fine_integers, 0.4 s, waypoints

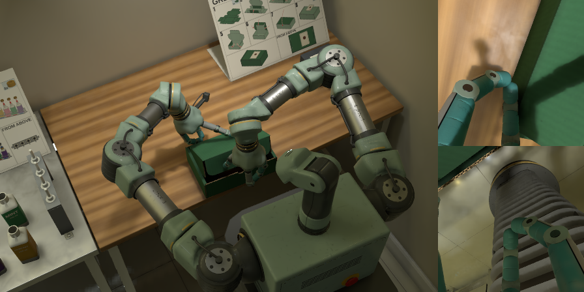R 339 -5 934, -9 -5 -100, -87 -49 10, 56, tips 0 -91 143, 8 4 147, -7 4 147. L 582 54 873, -3 -33 -94, -62 -73 28, 74, tips 0 118 121, 8 -4 147, -6 -4 146. Base. Camera -450 381 2262, 56 -21 -80, -40 -92 -4
33930,-475,93364,26409,-15365,-752,5597,0,-9089,14343,766,427,14663,-733,388,14721,58212,5373,87307,26484,-9349,1180,7351,0,11796,12141,780,-405,14720,-613,-433,14606,0,0,0

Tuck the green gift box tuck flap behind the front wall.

34089,-431,92847,26339,-15410,-775,5627,0,-9238,14189,655,419,14723,-658,385,14720,58096,5575,87238,26756,-9428,1333,7456,0,11786,12156,668,-359,14655,-977,-15,14710,7,4,4
